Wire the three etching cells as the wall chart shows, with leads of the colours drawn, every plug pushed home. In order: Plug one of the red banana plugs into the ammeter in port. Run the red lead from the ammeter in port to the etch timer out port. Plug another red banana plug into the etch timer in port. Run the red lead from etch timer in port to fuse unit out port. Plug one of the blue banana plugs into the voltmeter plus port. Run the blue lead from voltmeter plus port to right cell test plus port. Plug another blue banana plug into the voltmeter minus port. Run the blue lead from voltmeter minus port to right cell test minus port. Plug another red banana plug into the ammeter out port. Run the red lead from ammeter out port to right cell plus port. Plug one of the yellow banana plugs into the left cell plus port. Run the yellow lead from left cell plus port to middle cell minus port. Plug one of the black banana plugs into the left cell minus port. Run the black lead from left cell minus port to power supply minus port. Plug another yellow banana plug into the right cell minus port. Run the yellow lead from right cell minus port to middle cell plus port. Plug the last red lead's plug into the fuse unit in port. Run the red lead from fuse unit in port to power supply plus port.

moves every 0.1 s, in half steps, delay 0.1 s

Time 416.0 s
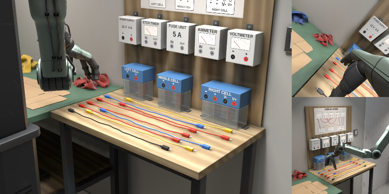C519 R433614636500600500560500580115t519487648i527625649m505626650r484626645e437577527

hold
Rm500498500
Ri497500500m500477498r500488501
Ri495500500m501448482r500451492
Ri493500499m502437455r502431465
Rm502456451r503443438
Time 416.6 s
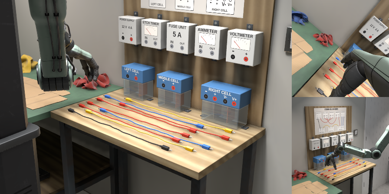C519 R433614636500600500560500580111t519487648i525625649m505609649r484616646e437577527

Rm502482467r504475447
Rm501496487
Rm500499493r500500492
Ri500501500m500500494
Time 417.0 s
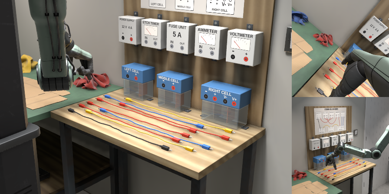C519 R433614636500600500560500580081t520487647i520621650m508553595r487548582e437577527

R512496485t500503501i500497500
R528492465500502500500t500507501i500493500
R548494440498504498500t500510501i500491500
R568500420496506498500t500510500i500491500
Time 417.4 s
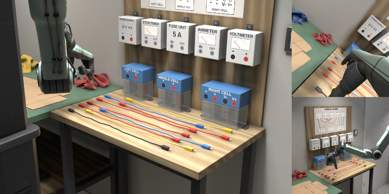C519 R435613632500600500560500580075t520490648i520616650m508553590r487548580e438579524

R579506409494508497500t500510500i500491500
R582510408494510495500t500510500i500490498
R582514408494510495500t500510500i500489492
R582516408492510495500t500510495i501490487
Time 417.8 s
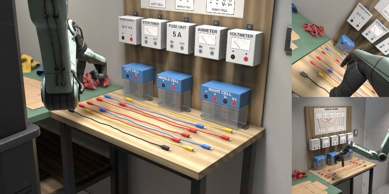C519 R452613614502600498565500576055t520504649i520603649m508553590r487548580e445586509

R583516410492510495500t500511488i502491484
R583516410492510495500t501509484i502492489
R584514408490512495500t502507486i502491495
R582512408490512495500t501507492i501491499
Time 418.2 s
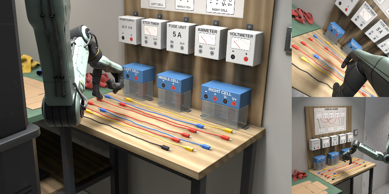C519 R470617593504600493570502571033t521519637i522589632m508553590r487548580e449591493

R581512410489512493500t501509496
R581510410489512493500t500510499i500495500
R582508408488512495500i501495500
R582508406486514495500t500506500
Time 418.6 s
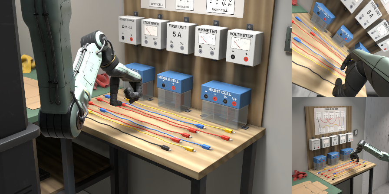C519 R486619575507599487576504565020t522527629i523581631m508553590r487548580e450593479

R580506407486514495500t500501500
R580502407486512495500t501501500
R578502405484514494500t500502500
R576500405484514494500t500501499i500498499
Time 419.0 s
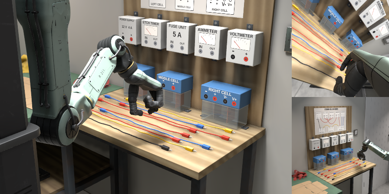C519 R506620551508597477582507556011t522534629i524576631m508553590r487548580e448593471

R576500403484514494500t500504497i500494497m500500497r500500497
R574498401484514494500t500500499i499500500m500500501r499500500
R572496401484512494500t500501501m500500501r500500501
R570494398486512495500
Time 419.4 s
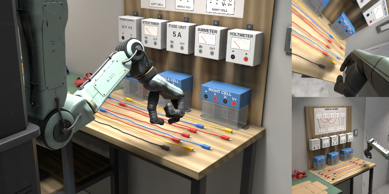C519 R522620529507594466588510546007t522537627i524573629m508552588r487548578e445593468

R569494396486514495500i500501500
R565494396484514494500
R561490395485512492500
R559490391485512492500
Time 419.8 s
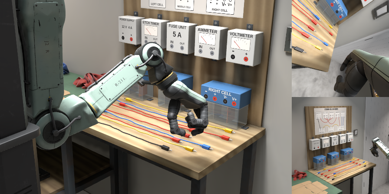C519 R537618506505590456592512536008t522537629i524576630m508552590r487548580e443593469

R555488389485514492500
R551488389485512490500
R549488388485512490500
R549488388485512490500
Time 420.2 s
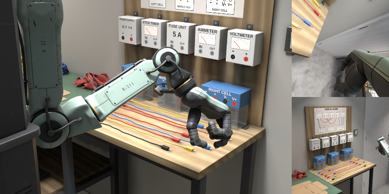C519 R549616482505585447596510526008t522537629i524576630m508552590r487548580e444593471

R549486388487512491500
R547486386487512489500
R547486386485512488500
R549486386485512488500
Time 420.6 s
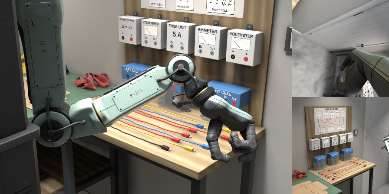C519 R559613456505580440598506516008t522537629i524576630m508552590r487548580e448593473

R549488390487512491500
R546488396487512491500
R541490408489510491500
R536492423491508493500
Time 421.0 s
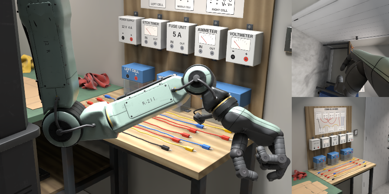C519 R568610435504574433600501508008t522537629i524576630m508552590r487548580e456593473

R528494440492504495500
R522496458494502495500
R514498477
R507498493
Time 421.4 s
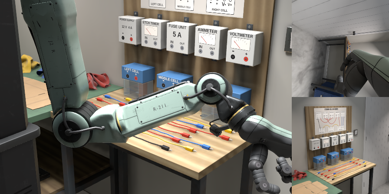C519 R576608418504570429600497502008t522537629i524576630m508552590r487548580e463592471

R502498498
hold
hold
B499500503
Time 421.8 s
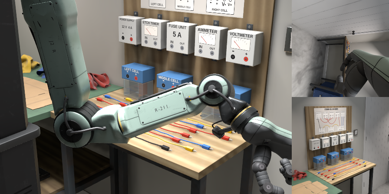C519 R576608417504570428600497502008t522537629i524576630m508552590r487548580e464592470

B498500511
B496500522
R500498502 B493500533
B491500543
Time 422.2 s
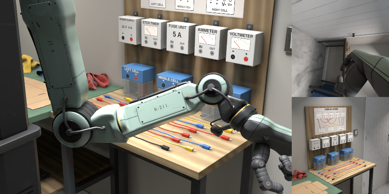C519 R577608422507570429600497507008t522537629i524576630m508552590r487548580e463592471

R500500502 B490500550
R500500502 B489499555
B488499559
B488499561
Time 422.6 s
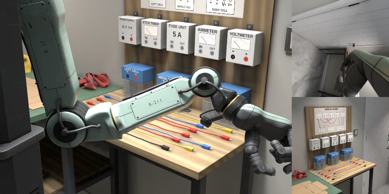C519 R579608442519570431597497523008t522537629i524576630m508552590r487548580e458592470

B488499560
B488499558
B489499554
B490499548
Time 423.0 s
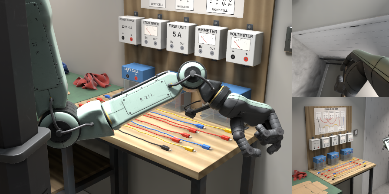C519 R576608463531570435592497540008t522537629i524576630m508552590r487548580e452592469

B492499540
B494500531
R500500498 B496500520
B498500510
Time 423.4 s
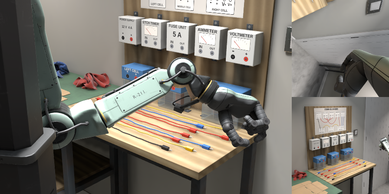C519 R573608476538570439586497550008t522537629i524576630m508552590r487548580e449592468

R500500498 B502500507
B508500514
B515500526
R499500506 B522500538
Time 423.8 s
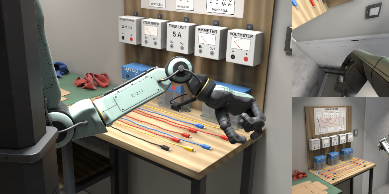C519 R572608482540570441584496553008t522537629i524576630m508552590r487548580e448592469

R499500508 B527501548
B530501556
B533502559
B534502560
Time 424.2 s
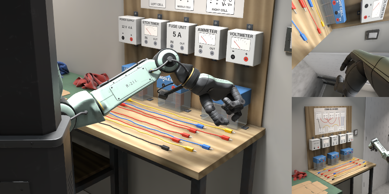C519 R565608516549570447576497565008t522537629i524576630m508552590r487548580e445592483

B533502558
B530502553
B526501547
B521501536
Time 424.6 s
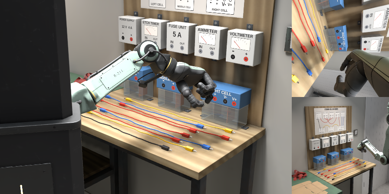C519 R551608552557570456563497577008t522537629i524576630m508552590r487548580e438592499

B515501526
B508500514
R502500496
hold
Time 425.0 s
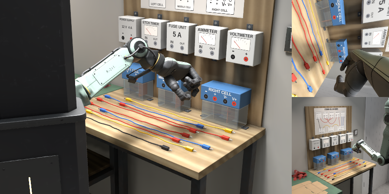C519 R544608566560569460558497582008t522537629i524576630m508552590r487548580e434592506

R502500496
hold
hold
hold
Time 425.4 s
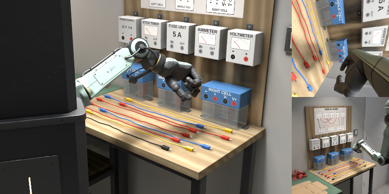C519 R545608565560570460558497582008t522537629i524576630m508552590r487548580e434592506

hold
hold
R516514500
R536532504500502500500
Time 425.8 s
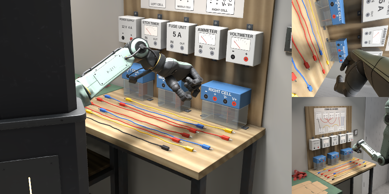C519 R545609565560570461558497582008t522537629i524576630m508552590r487548580e434592506

R556546506500504500500
R572556507500506500500
R576560506500508500500
R568558505500508500500
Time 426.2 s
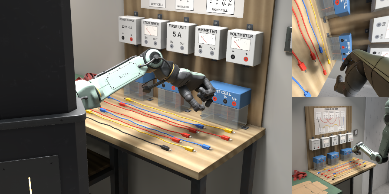C519 R558619566558570458561497579008t522537629i524576630m508552590r487548580e441590510

R554552501502506498500
R540548498
R528540499
R518530498500500500500
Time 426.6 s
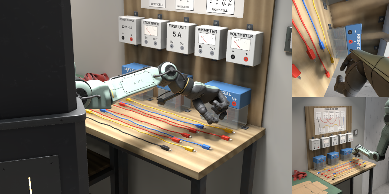C519 R569631566556570456564497576008t522537629i524576630m508552590r487548580e450588515

R508516499
hold
hold
hold
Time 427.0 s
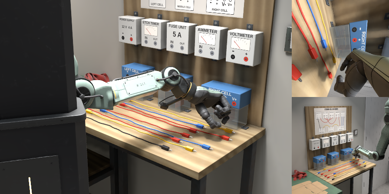C519 R571634566556570456565497576008t522537629i524576630m508552590r487548580e452587516

R507518493
R516538485500502500500
R513546487
R509544493
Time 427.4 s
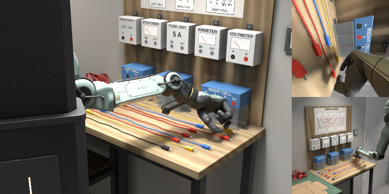C519 R573639564556570455565497576008t522537629i524576630m508552590r487548580e453587516

R504536496
R500524498
R498512500
Rt501499500
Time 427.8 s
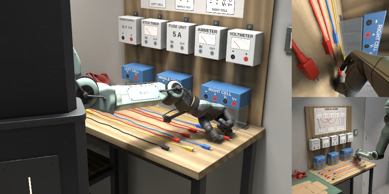C519 R574645563556569455565496576008t521537628i524576630m508552590r487548580e455586517

hold
Rt502499500
R498508498t502501501i500499501
Rt501504501i500496501
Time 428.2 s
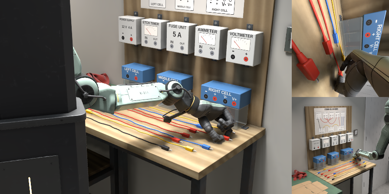C519 R574645563556570455565496576008t521537628i524576630m508552590r487548580e455586517

hold
Ri501495500
Rt501502500i501494500
Rt501502500
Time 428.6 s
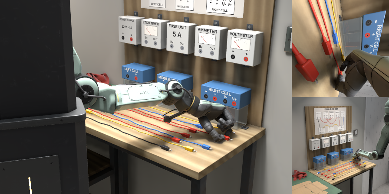C519 R574645564556570456565496576004t521540629i524573631m508552590r487548580e455586517

Rt501503500i501494500
Rt501504500i501494500
Rt500499499i500499499
Rt501505496i501493496m500500498r500500498
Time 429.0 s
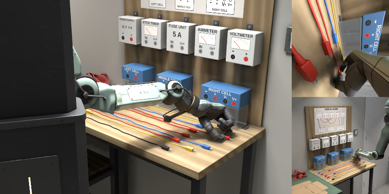C519 R574645564557570456565495576000t522542629i524570632m508552590r487548580e455586517

Rt502512493i503487492m500499496r500500496
Rt502517491i503483490
Rt502516492i503484491m500500496r500500496
R494506497i501483491m500500496r500500497
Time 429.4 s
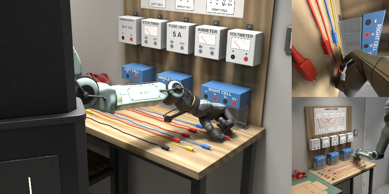C519 R575645563557569456565495576000t523544627i528569630m508552586r487548576e455586517

R492498497m500500496r500500497
R494468501498494502500m500500496r500501497
R491436509498488502500t503514493i503484491m500500496r500501497
R480422516498478502500t503511494i503487492m500500496r500501497
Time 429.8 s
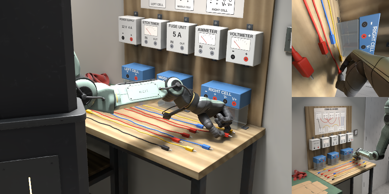C519 R574640564557570457563497578000t521543628i525569631m508552580r487549572e453586516

R474424522498470504500t503513493i501486491m500501497r500501497
R471426525495464506500t503516491i499484490
R467426531495458506500m500502498r500501498
R462426534497454506500r499502499
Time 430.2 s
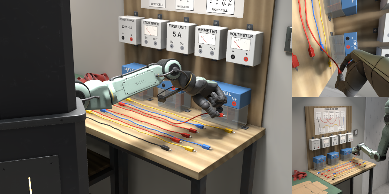C519 R568623569564571470542501591000t522543628i525568631m508553577r487550569e449588513

R460428536498450504500
R458432538498446504500
R458440538498446504500
R460444538500446502500
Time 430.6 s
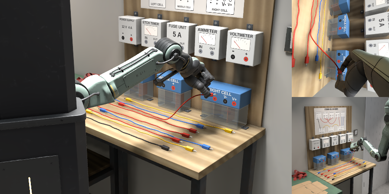C519 R559608579570572495504503600000t522543628i524569631m508554575r486552568e449588511

R460446538502446500500
R462446540504446500500
R467442547504446498500
R473440554504448498500
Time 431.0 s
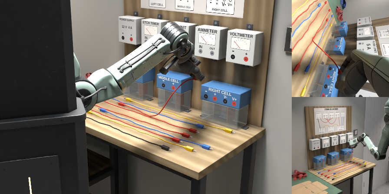C519 R550596589567571524464502593000t522543628i524569631m508554575r486552568e455587512

R480442558504450500500
R488446563504450500500
R500456562504458500500
R508466557504470500500
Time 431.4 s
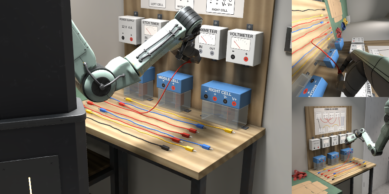C519 R546583603554568549433501574000t522543628i524569631m508554575r486552568e468580519

R514480544502484500500
R515492530500494500500
R509496515500498500500t502515493i503486491
Rt502510495i502490493m500500499r500500499
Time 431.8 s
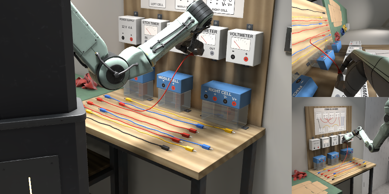C519 R548580611549568555425500566000t522543628i524569631m508554575r486552568e477573525

R500500498502500500500t501507497i501493495
hold
Rm500500501
hold
